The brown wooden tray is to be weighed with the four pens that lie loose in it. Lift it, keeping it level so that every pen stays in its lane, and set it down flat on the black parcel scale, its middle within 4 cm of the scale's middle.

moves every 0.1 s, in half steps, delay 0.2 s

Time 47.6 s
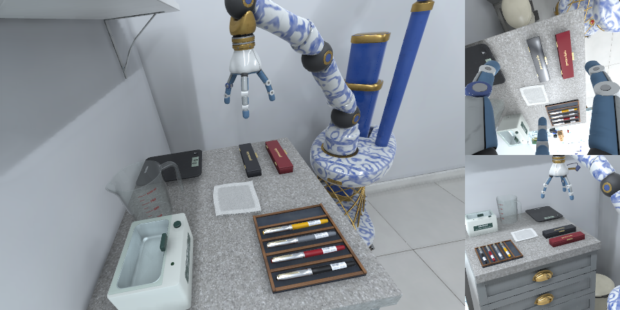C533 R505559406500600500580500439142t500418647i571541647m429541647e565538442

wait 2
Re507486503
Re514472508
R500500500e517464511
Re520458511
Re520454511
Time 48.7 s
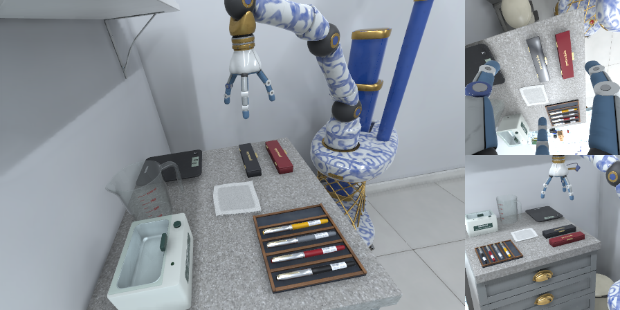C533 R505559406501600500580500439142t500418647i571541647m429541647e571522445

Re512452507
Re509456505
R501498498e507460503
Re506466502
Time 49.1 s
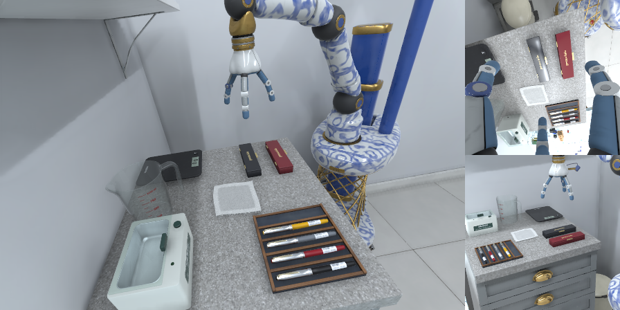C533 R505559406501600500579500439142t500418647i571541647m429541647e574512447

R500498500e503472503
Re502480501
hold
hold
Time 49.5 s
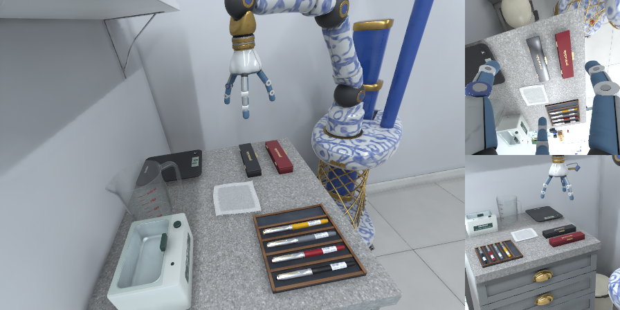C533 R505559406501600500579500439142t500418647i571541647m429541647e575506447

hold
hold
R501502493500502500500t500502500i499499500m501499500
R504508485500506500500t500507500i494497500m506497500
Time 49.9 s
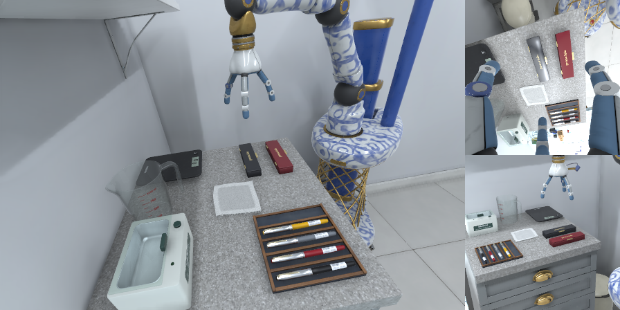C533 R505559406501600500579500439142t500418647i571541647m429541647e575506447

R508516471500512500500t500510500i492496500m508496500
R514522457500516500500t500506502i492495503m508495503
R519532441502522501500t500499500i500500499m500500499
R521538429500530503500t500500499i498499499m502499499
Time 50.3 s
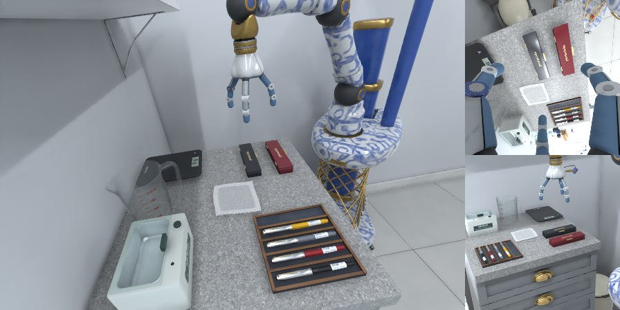C533 R507562400501600501574500433130t500427647i563537647m437537647e574506444

R524544419499532502500i500500498m500500498
R525548418500534500500t500504499i498499499m502499499
R526550416502534501500t500508502i490494502m510494502
R526550416500534500500t500517502i479487502m521488502
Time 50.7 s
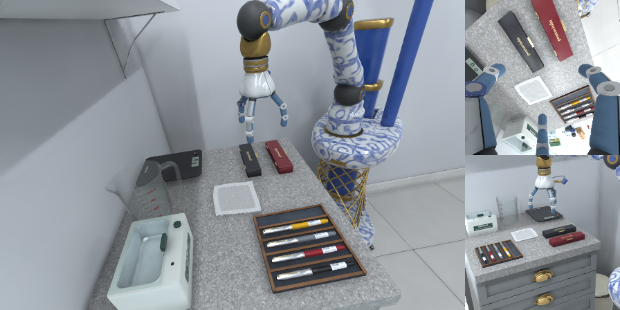C533 R512572383500600502556502417127t500428646i562536647m438536647e574510436

R526550416500534500500t500499500i501501500m499501500
R525554418500532500500
R523554424499530502500t500491498i512507498
R520552431499528502500t500497499
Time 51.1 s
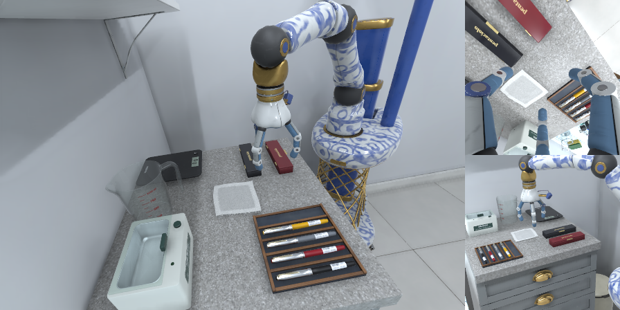C533 R518584364500600504533503405115t500432648i556532648m444532648e572518423

R517548447500522500500
R513542462500516500500
R506528477500510500500
R503516487
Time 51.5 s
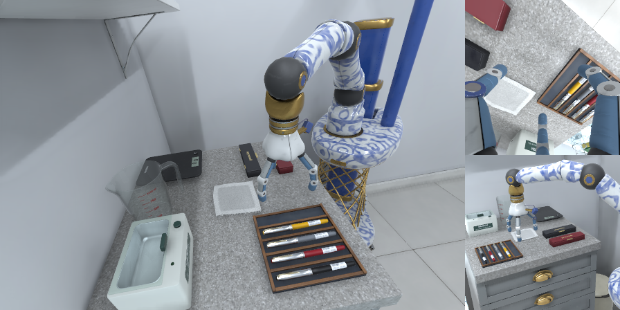C533 R522595352500600504515504401124t500430647i561535647m440535647e571527414

R502508494497502500500
hold
R499498502500500500500
R499500502
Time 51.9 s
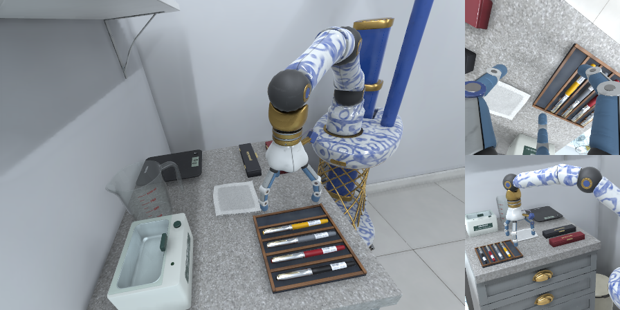C533 R523597350500600503513503401124t500429647i561535647m440535647e571528413

hold
R503506500
R506516499
R508528499
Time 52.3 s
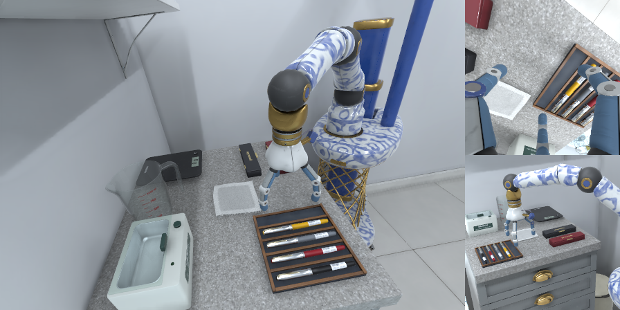C533 R523598350500600504513504401124t500429647i561535647m440535647e571528413

R508534499
R507536498
R504532498
R510520498500508500500
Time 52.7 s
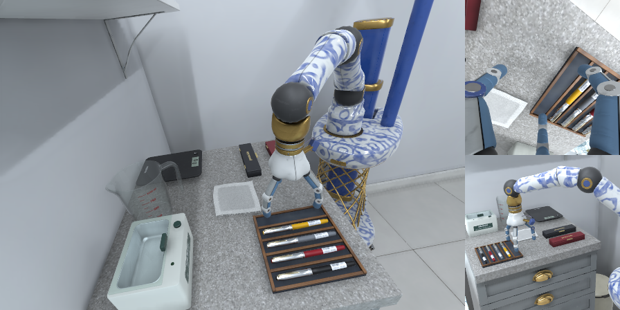C533 R524605349500600504513504401124t500429647i561535647m440535647e572528412

R518510497500516500500
R527506496500524500500
R533506494500532500500
R539504493502536501500i501502500m500499500
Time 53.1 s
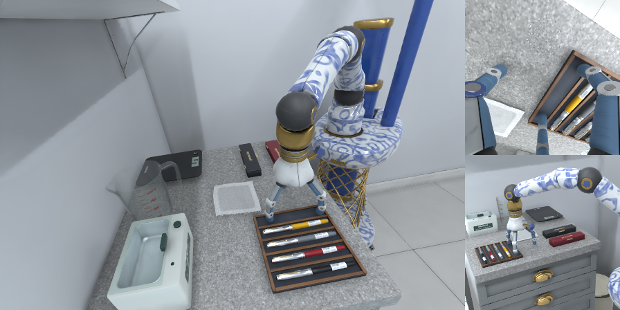C533 R528607349500600503502503400124t500429647i560533647m439536647e573527412

R539504493503536500500i502503500m501498500
R539504493503536500500
R539504493502536501500i502504500m501497500
R539506493502538501500m501496501
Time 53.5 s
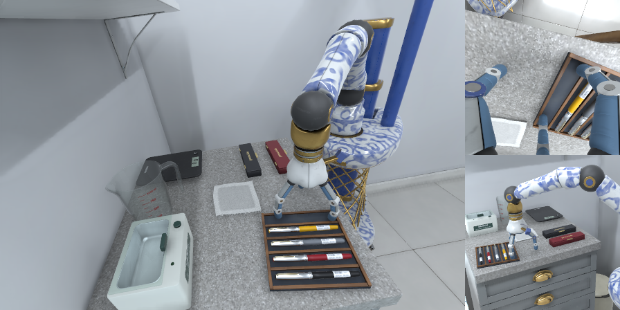C533 R536607347501600503475503403125t500429646i560534647m439537646e579525411

R538506492503538500500
R539504493503536500500m500496501
R539506493503536500500
R539506493503538500500i502503499m501495500
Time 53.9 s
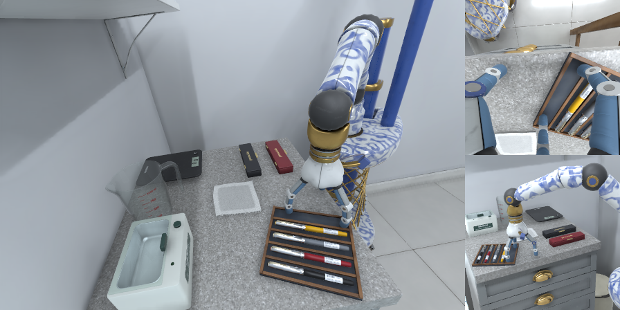C533 R544607346502600502450503414125t500429646i560535647m439537646e584522411

R539506493503538500500i503503499
R538506494501536498500m501495501
R539504496503536497500
R541504494503538497500i502501500m501495501
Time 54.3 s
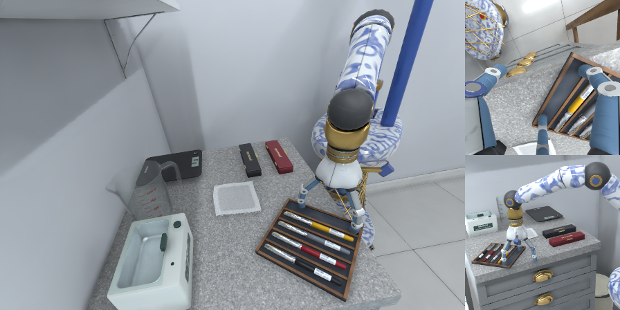C533 R552608344502600501428502430126t500429646i561536646m438536646e589520411

R539504493501538498500
R539506493501536498500m503494502
R539506493503536497500i501500500
R541506494501536496500i501499500m503495502e526496493
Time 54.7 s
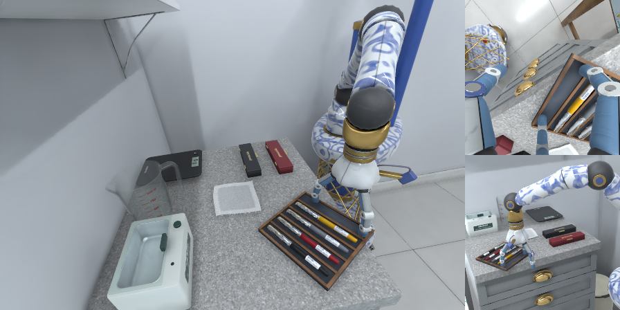C533 R561608343502600501412502453127t500429646i562537646m437536646e595519410

R541506494500536497500
R545506492500536497500i501498500m504494501
R546506494501534496500
R545506498501524496500m504494501
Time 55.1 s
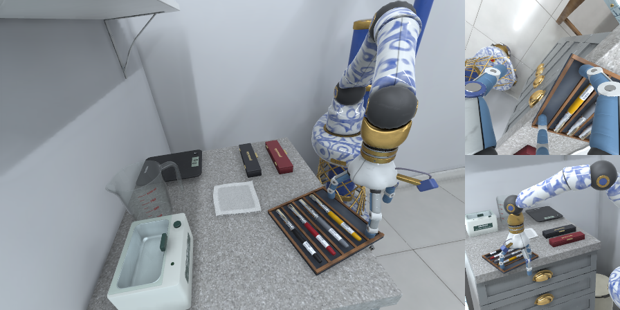C533 R569607341502600501402502478127t500429646i562537646m438536646e601518410

R543506501500514497500i500497500
R533502504i499497501
R522498502500502497500i498498501m502499501
R509492502i498500500m501501500
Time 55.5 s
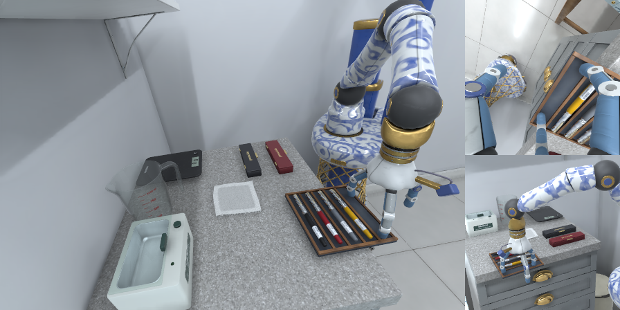C533 R578608341502600501400503490124t500429646i563535646m441531647e605517411

R503488503499500502500
R502488504498500509500i499501500m500502500
R503492503497502516500m499502500
R505498504498502524500m498503500
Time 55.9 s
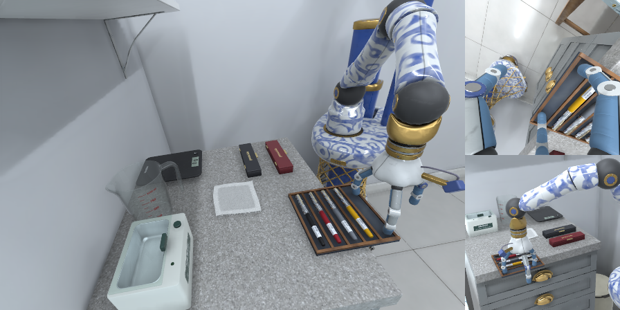C533 R579606342500600500400500491122t500429647i561535646m442532647e607515412

R506504505499502530500m498502499
R507506503496504533500
R507508503496504533500
R507508503499502533500
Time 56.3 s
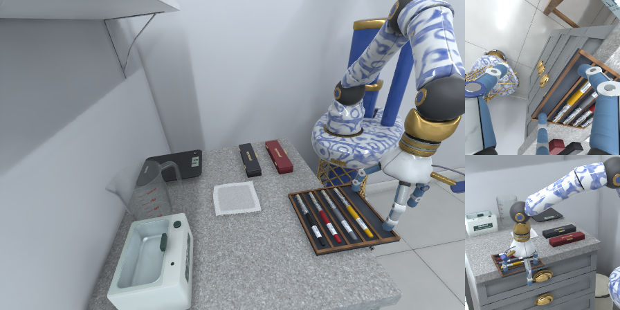C533 R580607342479598499402479493124t500430647i561535647m440535647e616514415

R507510503499502533500
R507510503496502533500
R506510505499502533500
R507508503499504533500
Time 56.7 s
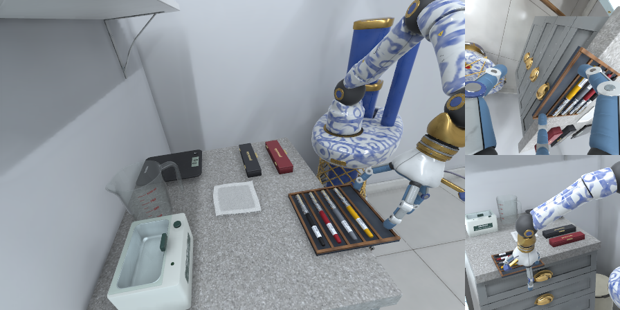C533 R580608343456590498411456495125t500430647i561535647m439535646e627516415

R506510502499504533500
R505508504500502526500
R503506503499500517500
R502502501500500510500
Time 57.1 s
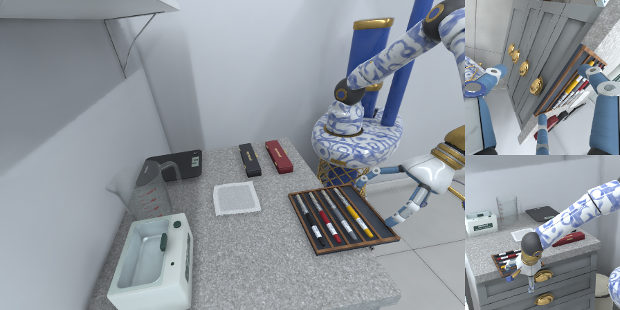C533 R581610344437577499423437497125t500430647i561535647m439535646e639522413

hold
hold
hold
Rt500505502i498499501m502499502
Rt500529508i487494506m512493506
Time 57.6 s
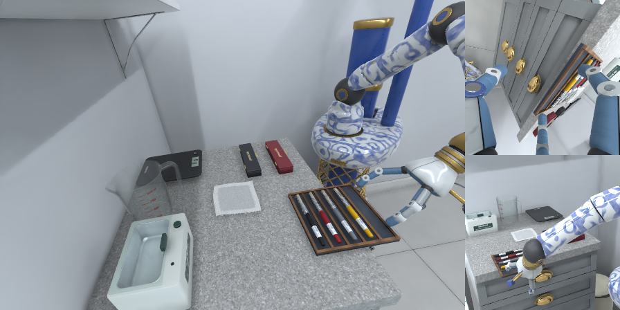C533 R581610344433574499426433497125t500430647i561535647m439535646e641523413

Rt500556506i469485509m531482509
Rt500576494i460481508m538477508
Rt500574478i463483503m534479504
Rt500549478i474487499m521487500
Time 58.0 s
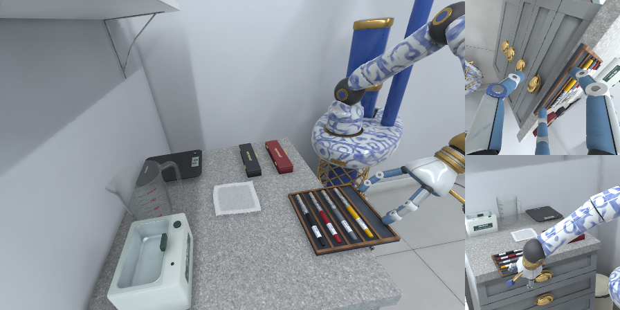C533 R581610344433574499426433497055t500482654i538525656m462522656e641523413

Rt500525484i486492498m507496499
Rt500507495i496497499
Rt500495503i495495493m508496493
Rt500479513i493492476m507497477
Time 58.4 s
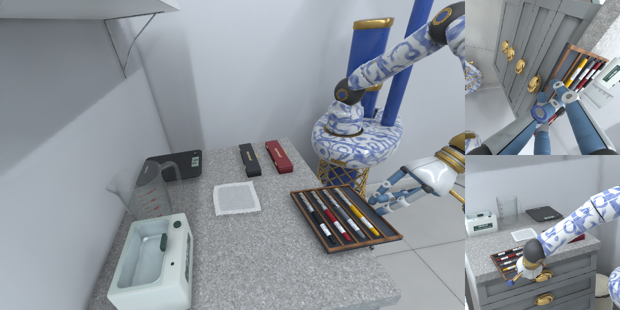C533 R581610344433574499426433497033t500531632i514514655m481510656e641523413

Rt500472515i499495460m503499459
Rt500479509i508501461m496503463
Ri507505473
Rt500491504i502504489m498503487
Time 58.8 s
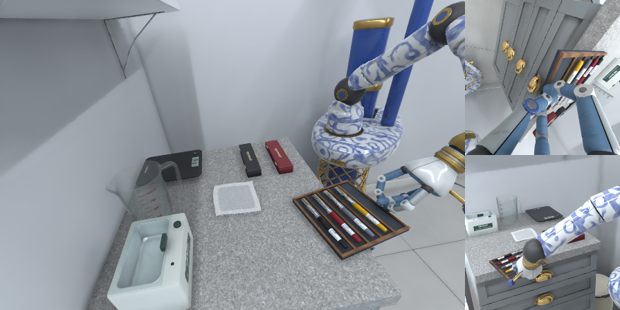C533 R581610344433574499426433497014t500514642i514505623m486506622e641523413

Rt500494502i502502497
Ri501501498m498501497
R500498500t500496501
R500492500
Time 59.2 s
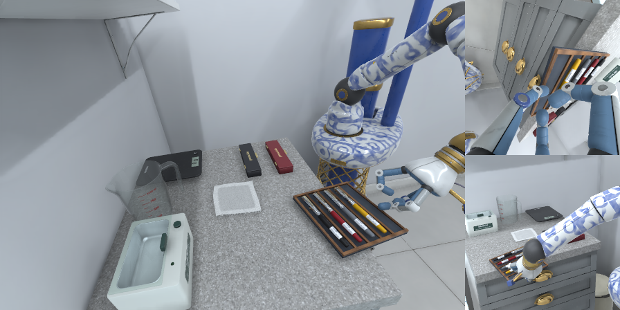C533 R581610344433574499426433497010t500502647i516509609m484509609e641523413

R497488500499500502500
R497484500
R500484503
R502486507498498499500
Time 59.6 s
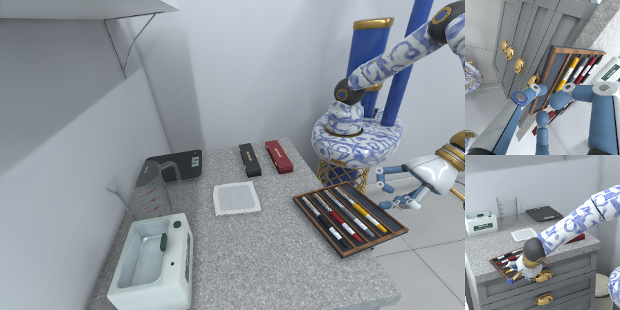C533 R581608344433574498426433498009t500500647i516510608m483509608e641522414

R506492515500494500500
R511500524500490500500
R515508530500490500500
R511514532500490500500
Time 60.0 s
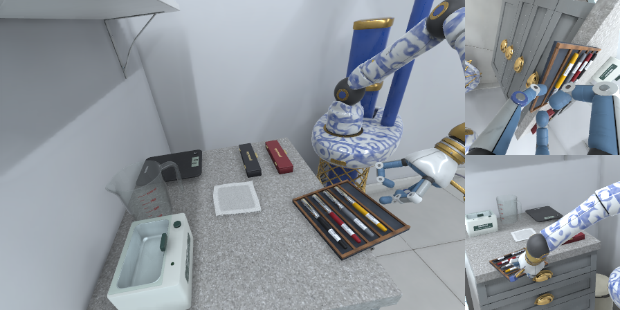C533 R582606347433574495426433495009t500500647i516510608m483509608e642519418

R506516525500492500500
R503514515500494500500
R502510507
hold
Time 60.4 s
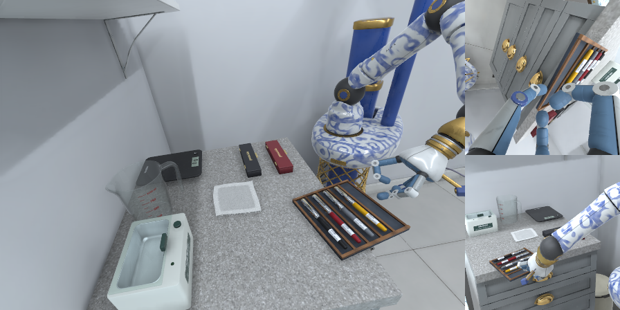C533 R584609352434574490427433490009t500500647i516510608m483509608e643516423

hold
hold
R501504496
R502508488502500501500
R502512481500500503500
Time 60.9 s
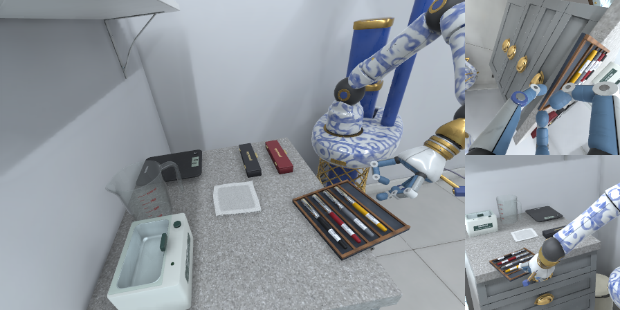C533 R584610352434574490427433490009t500500647i516510608m483509608e644517422

R502516476499500504500
R493514477499500504500
R483508483
R475502490499500502500
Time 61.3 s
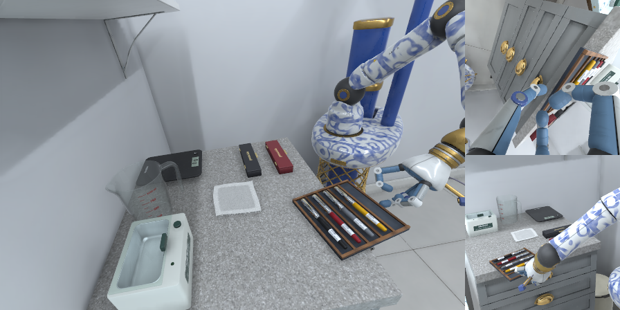C533 R584613347431572491429431490009t500500647i516510608m483509608e645522417

R469500493
R467500496500498503500
R467500496499498504500
R470500496498500509500
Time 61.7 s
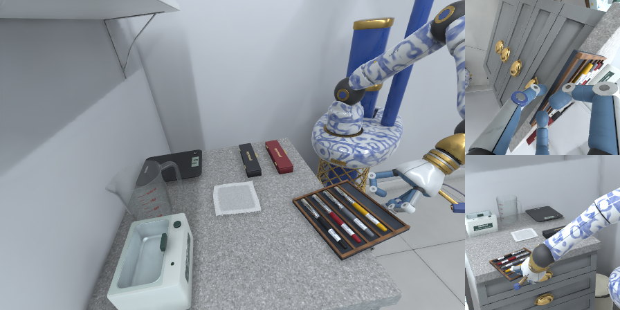C533 R578614346430571490430430490009t500500647i516510608m483509608e644523415

R474502497499500514500
R480502497498500519500
R481502498495500522500
R483502499497500523500
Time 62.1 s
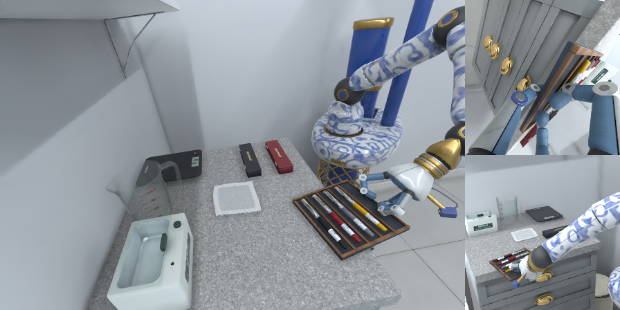C533 R571614345424564490437423491009t500500647i516510608m483509608e647527412

R486502499496500525500
R491502498496500527500
R497500500496500527500
R502500501496500527500
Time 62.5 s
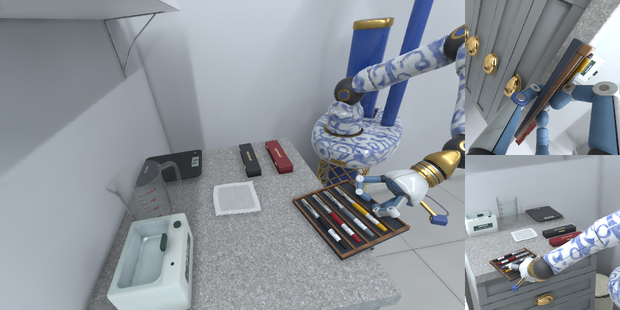C533 R568613344413548488452412493009t500500647i516510608m483509608e656538410

R502500501496500525500
R502500501498500522500
R502498501499500517500
R500494500498500512500
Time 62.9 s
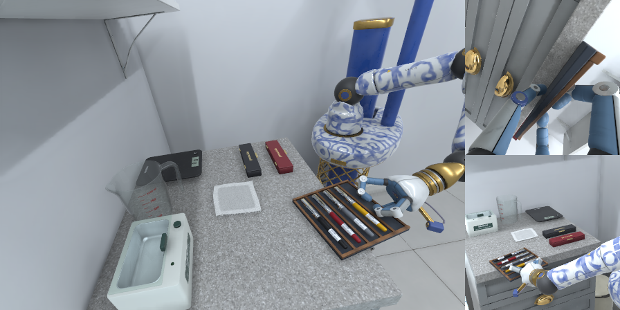C533 R568613344406531487469405496010t500500647i516510608m483510608e665551410

R500488500498500509500
R500484500t500502499
R500484500500500500500t500503498
R499484502t500505498
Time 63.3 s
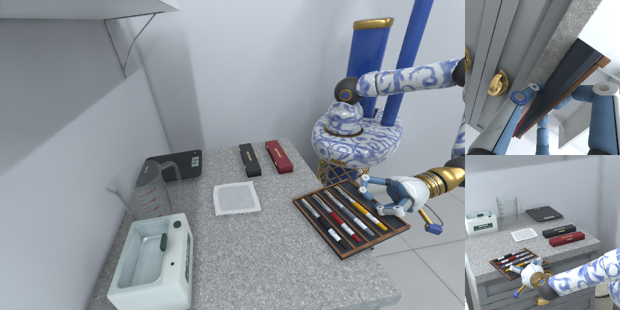C533 R568610344404524486476403496012t500497648i516510608m483510609e667554411

R499486502t500506497
R500490500
R500496500t500507496
Rt500507496i500499500
